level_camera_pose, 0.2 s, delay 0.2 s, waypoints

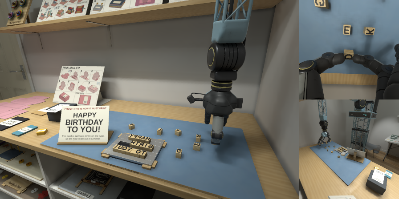R 222 306 472, 0 100 1, 37 -1 93, 16, tips 0 -22 158, 30 113 166, 0 18 160, -30 113 166. Camera 374, -1 31 95, 100 3 0
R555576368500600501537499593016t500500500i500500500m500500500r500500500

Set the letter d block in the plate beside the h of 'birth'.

R533572364500600501537499593001t500501499m500497499r500502499
